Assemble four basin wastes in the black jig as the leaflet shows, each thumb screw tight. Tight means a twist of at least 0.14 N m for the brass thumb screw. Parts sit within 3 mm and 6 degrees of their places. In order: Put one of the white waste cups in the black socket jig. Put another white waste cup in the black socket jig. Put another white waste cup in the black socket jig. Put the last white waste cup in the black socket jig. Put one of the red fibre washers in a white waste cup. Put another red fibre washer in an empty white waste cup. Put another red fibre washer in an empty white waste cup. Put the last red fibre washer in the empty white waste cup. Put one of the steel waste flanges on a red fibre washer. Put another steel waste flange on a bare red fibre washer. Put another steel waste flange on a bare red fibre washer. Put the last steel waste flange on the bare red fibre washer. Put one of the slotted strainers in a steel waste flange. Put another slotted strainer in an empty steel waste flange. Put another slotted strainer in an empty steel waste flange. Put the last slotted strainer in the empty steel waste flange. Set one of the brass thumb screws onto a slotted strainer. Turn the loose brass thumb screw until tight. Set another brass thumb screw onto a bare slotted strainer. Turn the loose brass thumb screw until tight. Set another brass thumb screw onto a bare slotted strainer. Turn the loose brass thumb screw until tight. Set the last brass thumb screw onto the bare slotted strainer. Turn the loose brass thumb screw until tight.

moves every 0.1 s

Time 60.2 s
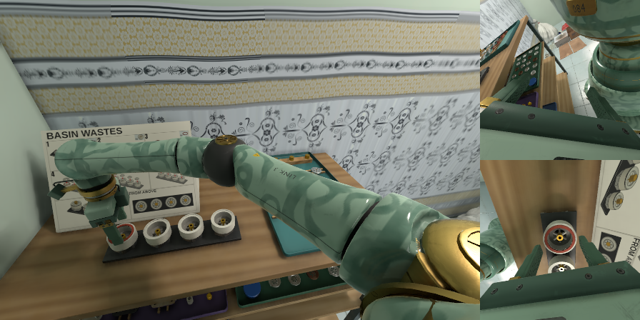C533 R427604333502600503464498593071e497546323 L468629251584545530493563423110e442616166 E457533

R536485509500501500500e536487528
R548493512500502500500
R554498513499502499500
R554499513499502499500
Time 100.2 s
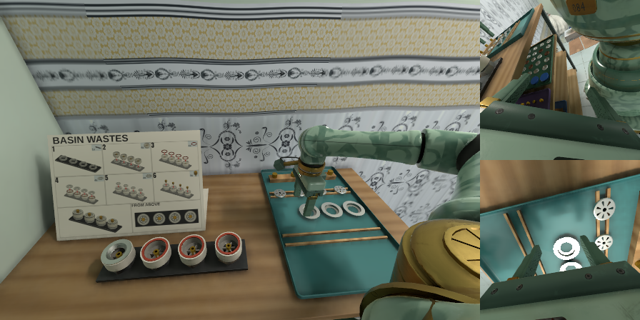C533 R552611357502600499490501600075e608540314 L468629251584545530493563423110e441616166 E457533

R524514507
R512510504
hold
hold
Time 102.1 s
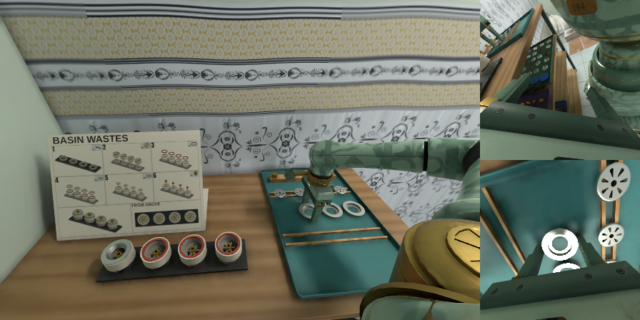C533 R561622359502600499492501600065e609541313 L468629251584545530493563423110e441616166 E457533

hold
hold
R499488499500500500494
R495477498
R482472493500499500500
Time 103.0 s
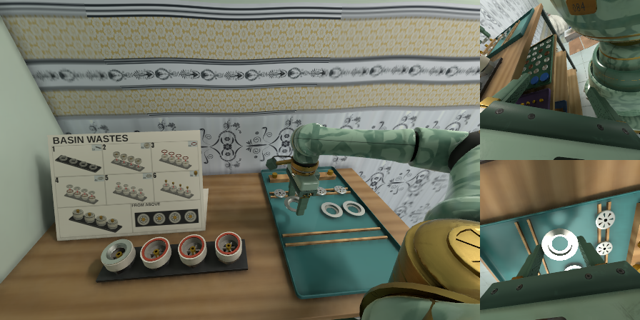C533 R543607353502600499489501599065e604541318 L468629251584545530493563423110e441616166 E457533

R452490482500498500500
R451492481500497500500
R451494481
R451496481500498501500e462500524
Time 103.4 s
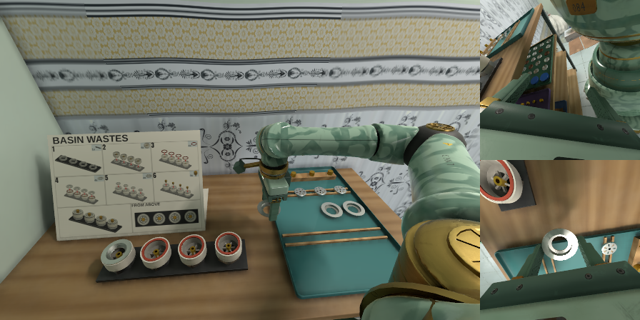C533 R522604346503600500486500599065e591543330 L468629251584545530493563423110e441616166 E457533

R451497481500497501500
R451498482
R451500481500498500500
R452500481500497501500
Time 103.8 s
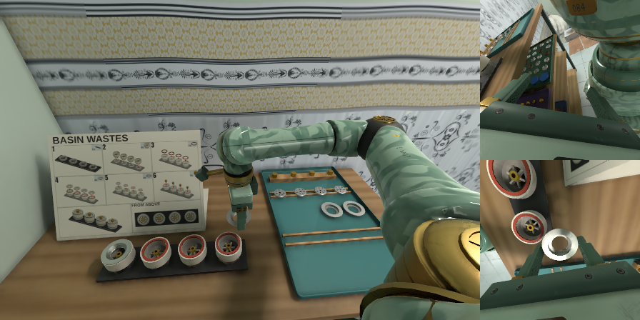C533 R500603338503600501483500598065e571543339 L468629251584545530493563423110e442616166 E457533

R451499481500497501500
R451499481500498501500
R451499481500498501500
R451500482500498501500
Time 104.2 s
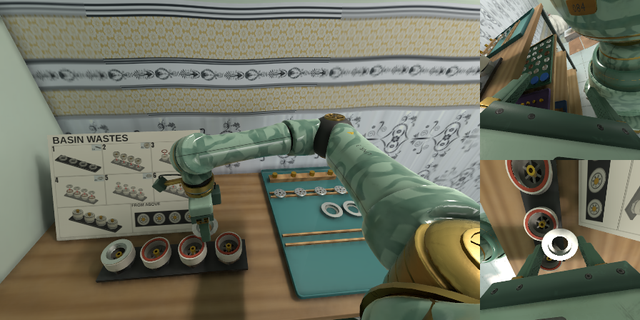C533 R478603331503600502479499598065e548543342 L468629251584545530493563423110e442616166 E457533

R451500482500498501500
R452500481500498501500
R454501482500497501500
R465505487
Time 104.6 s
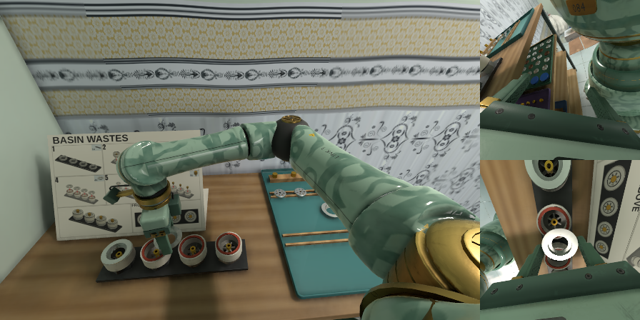C533 R457604323503600502475499597065e526544339 L468629251584545530493563423110e442616166 E457533

R478508492
R490506496
R497502499
hold
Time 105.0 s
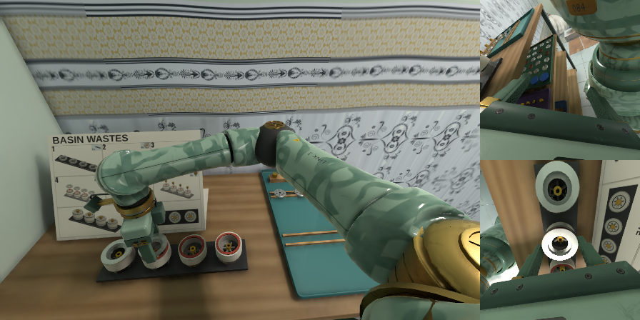C533 R451606321502600502475498597065e520545337 L468629251584545530493563423110e442616166 E457533

hold
R501500500
R501501500
R501502501
R501504501499500499500
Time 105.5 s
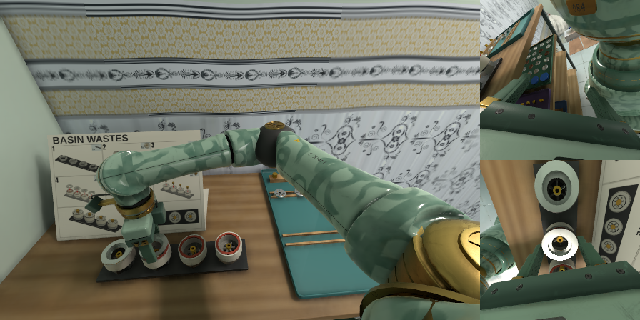C533 R451607321502600502475498597065e520546337 L468629251584545530493563423110e442616166 E457533

R500505500
R500505499
R501504499
R501503499
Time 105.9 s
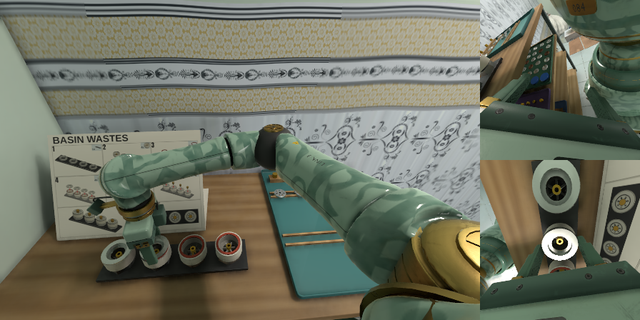C533 R451609321503600501475499597065e520547337 L468629251584545530493563423110e442616166 E457533

R500502500
hold
hold
R500500500500500500510
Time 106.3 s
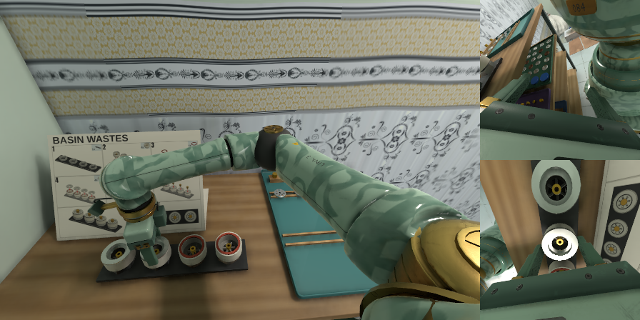C533 R451609321503600501475499597065e520548337 L468629251584545530493563423110e442616166 E457533

hold
hold
hold
R502495500
R506484501
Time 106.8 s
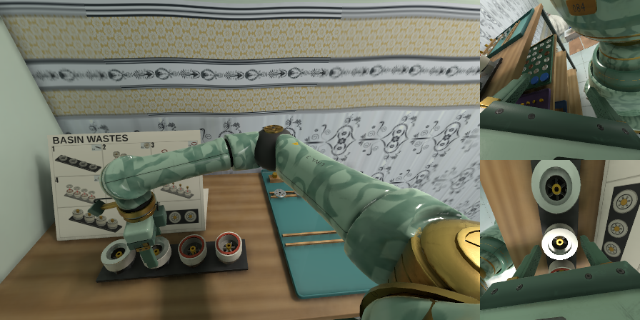C533 R451609321503600501475499597075e520547337 L468629251584545530493563423110e442616166 E457533

R516478504
R533484510500501500500
R546493515500502500500
R551498517500502500500
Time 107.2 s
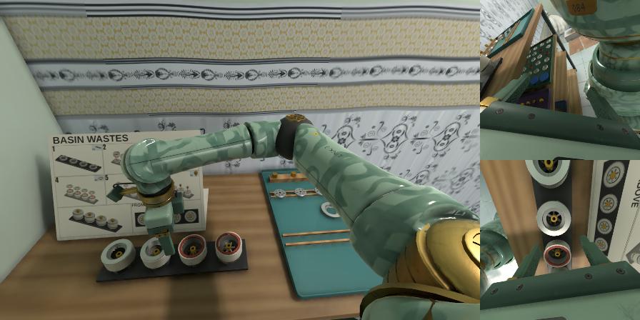C533 R464602325502600501476499597075e533543341 L468629251584545530493563423110e442616166 E457533

R552499517500502500500
R552499517500502499500
R553500517500502499500
R553500517500502499500
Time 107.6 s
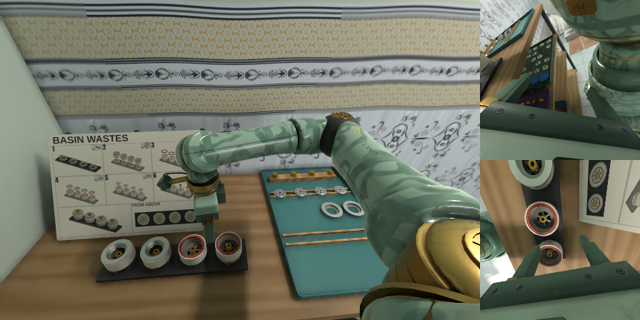C533 R486602332502600501479499598075e557543342 L468629251584545530493563423110e442616166 E457533

R552500517500502499500
R552500517500502499500
R552500517500502499500
R552501517500502499500
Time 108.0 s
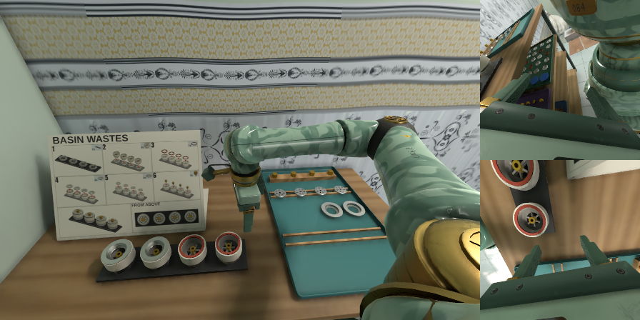C533 R509602339502600501482500598075e580543335 L468629251584545530493563423110e442616166 E457533

R552502517500502499500
R552504517500502500500
R551506517500502500500
R551509517500502499500
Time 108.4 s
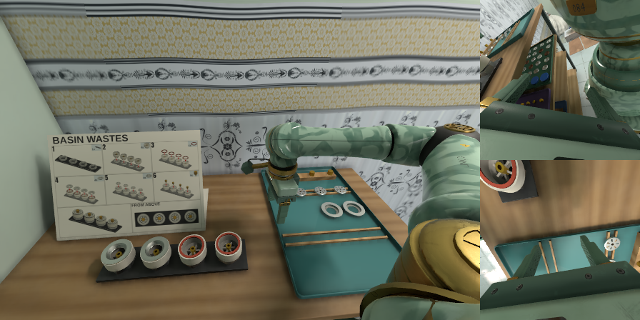C533 R529604345501600500485500599075e599542323 L468629251584545530493563423110e441616166 E457533

R550511516500502499500
R550512516500502499500
R550512516500503500500
R550510516e519501476
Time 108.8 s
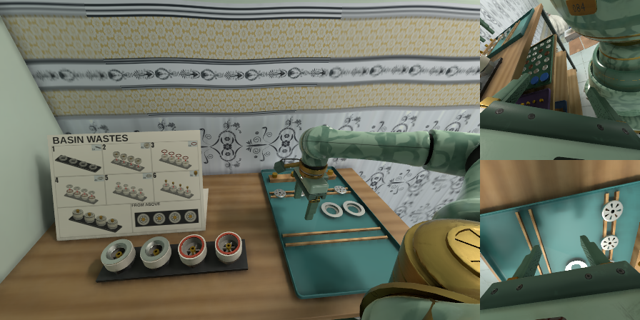C533 R553609353502600499488502599075e610540312 L468629251584545530493563423110e441616166 E457533

R550507516501502500500
R550505517501502499500
R546506515500502499500
R533510511
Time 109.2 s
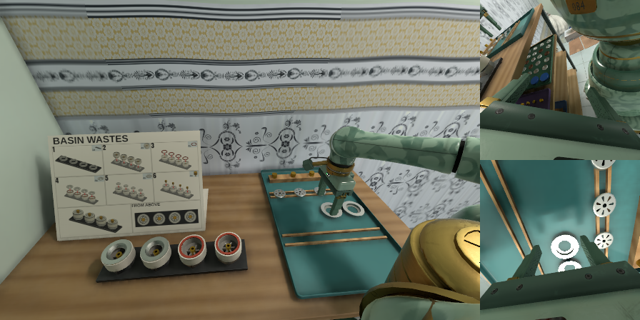C533 R575613359501600498491502600075e616540303 L468629251584545530493563423110e441616166 E457533

R519511506
R508506502
hold
hold
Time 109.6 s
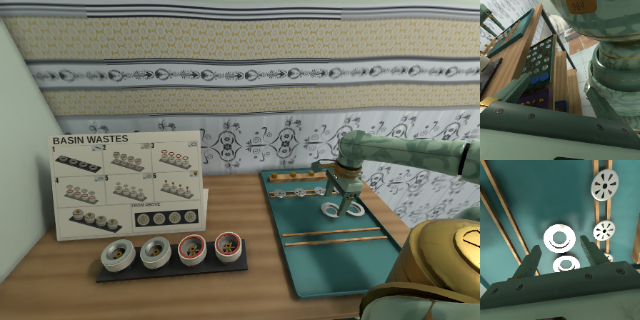C533 R580616361502600498491502600075e616540303 L468629251584545530493563423110e441616166 E457533

hold
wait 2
R499499500
R498499500500501500500
hold
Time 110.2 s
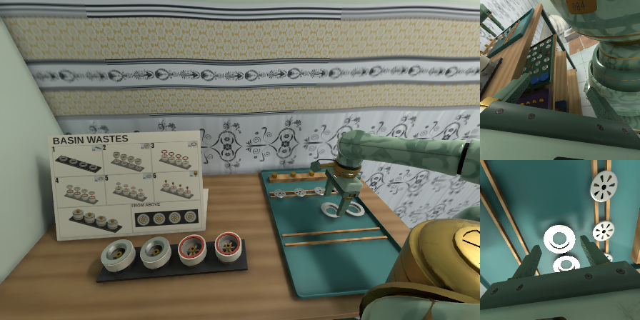C533 R579616361502600498492502600075e616540303 L468629251584545530493563423110e441616166 E457533

hold
hold
R501508499
R501515499
R500514500
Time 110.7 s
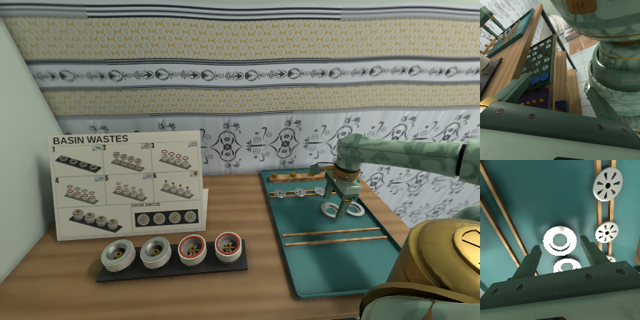C533 R580618361502600498492502600075e616541304 L468629251584545530493563423110e441616166 E457533

R501510500
R500505499
R500501499
hold
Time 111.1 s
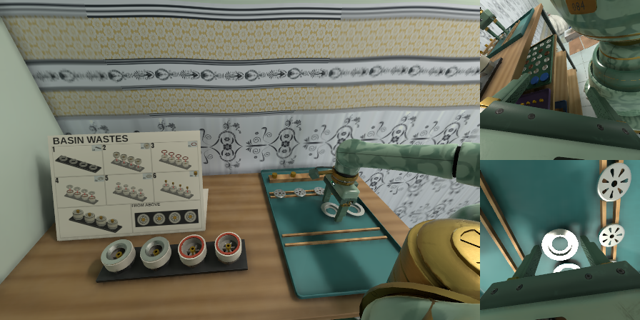C533 R580622360502600498492502600075e615541304 L468629251584545530493563423110e441616166 E457533

R500500500500500500485
R500500500
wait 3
R500499500500500500494
hold
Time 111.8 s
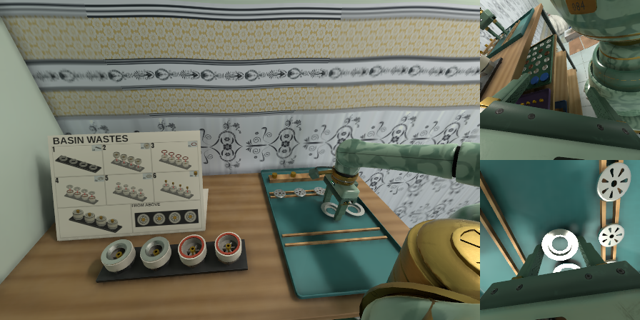C533 R580622361502600498492502600065e615541304 L468629251584545530493563423110e441616166 E457533

hold
R499489499
R496479498e504501493
R483475493500499500500
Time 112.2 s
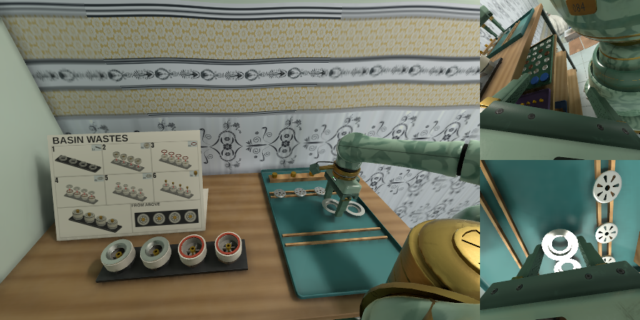C533 R578616360502600499492501600065e616540303 L468629251584545529493563423110e441615166 E457533

R468475488500498500500
R459483484500498500500
R454491482500498500500
R452494481499498500500
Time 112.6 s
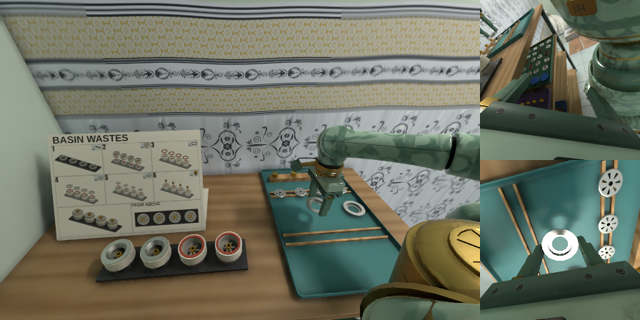C533 R560609353502600500489501599065e614539307 L468629251584545530493563423110e441616166 E457533

R452492481499497501500
R453491481
R454490482500498500500
R453491482500497500500
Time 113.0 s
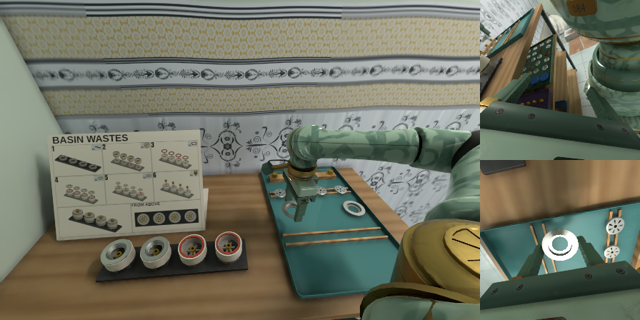C533 R542606347502600500486500599065e606540317 L468629251584545530493563423110e441616166 E457533

R452493482
R453494481500498500500e466504529
R453495481500497500500e461501528
R452497482500497501500
